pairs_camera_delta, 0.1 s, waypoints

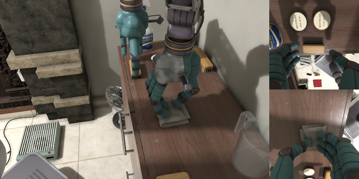R 131 49 807, 1 74 68, -99 11 -11, 27, tips 0 -28 230, 37 27 234, 0 27 234, -37 27 234. L -4 -134 975, 3 74 67, 10 67 -74, 131, tips 0 81 232, 37 -78 235, 0 -78 235, -37 -78 234. Camera 631, -4 -74 -67

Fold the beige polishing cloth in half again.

R: position x=+0 y=+2 z=+2 rotation rx=+0.0 ry=+0.1 rz=+0.0 grip=-3 thumb thumb_x=+0 thumb_y=+1 thumb_z=+0 index index_x=+0 index_y=-1 index_z=+0 middle middle_x=+0 middle_y=-1 middle_z=+0 ring ring_x=+0 ring_y=-1 ring_z=+0 | L: position x=+0 y=+0 z=+0 rotation rx=-0.2 ry=-0.3 rz=+0.3 grip=+1 thumb thumb_x=+0 thumb_y=+1 thumb_z=+0 index index_x=+0 index_y=+0 index_z=+0 middle middle_x=+0 middle_y=+0 middle_z=+0 ring ring_x=+0 ring_y=+0 ring_z=+0
